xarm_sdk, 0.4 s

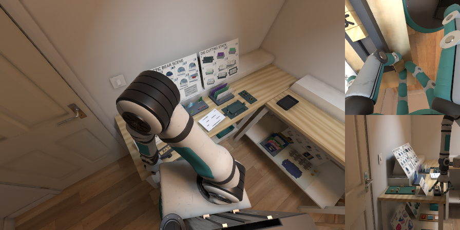R 217 258 851, 0 0 -100, -74 68 -1, 18, tips 0 -17 147, 100 -32 140, 8 10 145, -12 17 147, -106 -34 136. Base. Camera 12 180 1703, 56 -8 -82, -13 -99 0
arm.set_servo_cartesian([217.5, 258.0, 851.0, -179.7, -0.1, -132.5])
arm.set_gripper_position(95)
arm.move_thumb(0.0, -17.0, 147.2)
arm.move_index(100.0, -32.1, 139.6)
arm.move_middle(7.7, 10.3, 145.0)
arm.move_ring(-11.5, 17.1, 147.0)
arm.move_little(-105.9, -34.1, 135.6)
base.move(0.0, 0.0, 0.0)

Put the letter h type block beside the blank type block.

arm.set_servo_cartesian([218.4, 258.3, 843.2, -179.7, -0.1, -132.5])
arm.set_gripper_position(15)
arm.move_thumb(0.0, -13.2, 144.7)
arm.move_index(99.8, -32.0, 139.8)
arm.move_middle(7.4, 10.1, 144.9)
arm.move_ring(-8.8, 12.1, 144.1)
arm.move_little(-106.0, -34.2, 135.6)
base.move(-0.1, 0.1, 0.0)
